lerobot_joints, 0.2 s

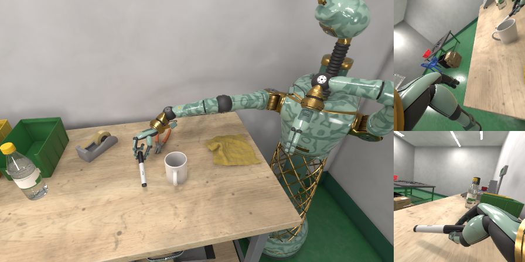R joints 103 30 -55 37 -61 47 136, 566 -487 897, 60 31 -74, 70 -66 29, 6, tips 13 27 104, 13 54 105, 5 37 56. L joints 145 9 86 101 107 85 -89, 326 -29 1015, 0 0 -100, -100 0 0, 81, tips 13 10 103, 18 -89 104, 3 -89 105. Torso joints 564. Camera 963 15 1495, -66 -43 -62, -55 84 1
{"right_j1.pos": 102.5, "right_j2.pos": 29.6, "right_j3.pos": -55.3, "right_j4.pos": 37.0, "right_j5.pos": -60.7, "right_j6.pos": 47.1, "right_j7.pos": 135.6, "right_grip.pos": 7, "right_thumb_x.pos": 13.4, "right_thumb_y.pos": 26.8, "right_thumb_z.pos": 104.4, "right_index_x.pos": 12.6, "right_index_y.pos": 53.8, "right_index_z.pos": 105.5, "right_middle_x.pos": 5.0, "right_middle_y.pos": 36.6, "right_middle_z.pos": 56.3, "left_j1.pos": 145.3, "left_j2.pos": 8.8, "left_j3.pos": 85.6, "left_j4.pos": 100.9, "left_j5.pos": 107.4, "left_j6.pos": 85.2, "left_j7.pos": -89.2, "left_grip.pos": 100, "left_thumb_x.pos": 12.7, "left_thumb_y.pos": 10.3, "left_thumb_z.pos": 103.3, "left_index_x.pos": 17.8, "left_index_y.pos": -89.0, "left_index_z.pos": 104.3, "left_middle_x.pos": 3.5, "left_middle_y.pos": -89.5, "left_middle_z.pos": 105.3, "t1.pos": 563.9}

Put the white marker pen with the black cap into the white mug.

{"right_j1.pos": 107.7, "right_j2.pos": 28.3, "right_j3.pos": -56.8, "right_j4.pos": 41.4, "right_j5.pos": -59.6, "right_j6.pos": 51.6, "right_j7.pos": 124.9, "right_grip.pos": 0, "right_thumb_x.pos": 13.2, "right_thumb_y.pos": 31.1, "right_thumb_z.pos": 103.3, "right_index_x.pos": 13.8, "right_index_y.pos": 49.4, "right_index_z.pos": 104.2, "right_middle_x.pos": 4.9, "right_middle_y.pos": 36.5, "right_middle_z.pos": 56.7, "left_j1.pos": 145.3, "left_j2.pos": 8.8, "left_j3.pos": 85.6, "left_j4.pos": 100.8, "left_j5.pos": 107.4, "left_j6.pos": 85.2, "left_j7.pos": -89.2, "left_grip.pos": 100, "left_thumb_x.pos": 12.7, "left_thumb_y.pos": 10.3, "left_thumb_z.pos": 103.3, "left_index_x.pos": 17.8, "left_index_y.pos": -89.0, "left_index_z.pos": 104.3, "left_middle_x.pos": 3.5, "left_middle_y.pos": -89.5, "left_middle_z.pos": 105.3, "t1.pos": 563.9}
